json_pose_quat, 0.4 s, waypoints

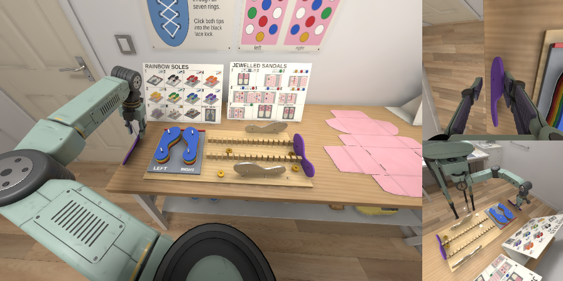R 703 370 70, 0 24 -97, 0 -97 -24, 41. Base. Head 3 45. Camera 237 4 496, 71 4 -71, 5 -100 0
{"arm": {"position": [0.703, 0.370, 0.070], "rotation": [0.122, -0.992, 0.001, -0.001], "gripper": 0.041}, "base": [0.000, 0.000, 0.000], "head": [0.051, 0.785]}

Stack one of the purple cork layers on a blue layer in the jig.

{"arm": {"position": [0.697, 0.348, 0.034], "rotation": [0.022, -1.000, -0.003, 0.002], "gripper": 0.064}}
